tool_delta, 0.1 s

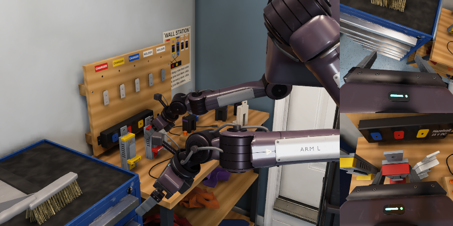R -93 608 1286, -57 74 36, 53 0 85, 58. L -60 501 700, -60 76 23, 34 -1 94, 110. Base. Camera 719, -1 37 93, 100 3 0

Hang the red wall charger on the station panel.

R505500494500500500490 L500500500 B500500500
